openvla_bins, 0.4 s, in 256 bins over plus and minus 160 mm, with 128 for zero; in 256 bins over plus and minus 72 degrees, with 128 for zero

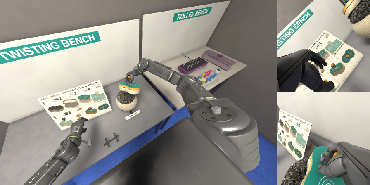R -81 -72 711, -30 90 31, -70 -43 57, 7, tips 13 36 102, 18 55 103, 3 57 103, -10 61 101, -23 65 92. L -344 208 595, -17 23 96, 16 96 -21, 41, tips 12 -12 104, 20 -66 106, 5 -67 105, -8 -34 55, -18 -33 50. Base. Head -31 52. Camera 789, 0 -61 -79

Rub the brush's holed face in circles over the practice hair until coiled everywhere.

94 127 124 128 128 125 0 128 128 128 128 128 128 128 128 128 128 127 128 128 128 128 128 128 128 128 128 128 131 128 128 128 128 128 128 128 128 128 128 128 128 128 128 128 128 128 128 128 128
